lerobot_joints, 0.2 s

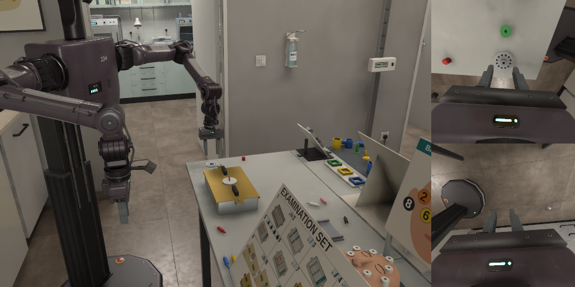R joints 104 64 -120 101 -72 3 -87, 455 -349 163, 0 0 -100, 54 -84 0, 28. L joints 89 63 -119 100 -60 -5 69, 426 341 66, 0 0 -100, -83 -56 0, 42. Torso joints 857. Base. Camera 1015 -1010 709, -36 85 -38, 93 38 -3
{"right_j1.pos": 104.5, "right_j2.pos": 64.0, "right_j3.pos": -120.0, "right_j4.pos": 101.4, "right_j5.pos": -72.1, "right_j6.pos": 2.8, "right_j7.pos": -86.7, "right_grip.pos": 25, "left_j1.pos": 88.5, "left_j2.pos": 63.3, "left_j3.pos": -118.9, "left_j4.pos": 99.7, "left_j5.pos": -60.1, "left_j6.pos": -5.3, "left_j7.pos": 69.2, "left_grip.pos": 38, "t1.pos": 856.7, "forward.pos": 0.0, "left.pos": 0.0, "turn_left.pos": 0.0}

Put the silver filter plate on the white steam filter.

{"right_j1.pos": 104.4, "right_j2.pos": 64.0, "right_j3.pos": -120.0, "right_j4.pos": 101.4, "right_j5.pos": -72.1, "right_j6.pos": 2.8, "right_j7.pos": -86.7, "right_grip.pos": 25, "left_j1.pos": 85.2, "left_j2.pos": 61.9, "left_j3.pos": -119.4, "left_j4.pos": 97.7, "left_j5.pos": -56.5, "left_j6.pos": -6.6, "left_j7.pos": 68.5, "left_grip.pos": 36, "t1.pos": 856.7, "forward.pos": -0.1, "left.pos": -0.1, "turn_left.pos": 0.0}
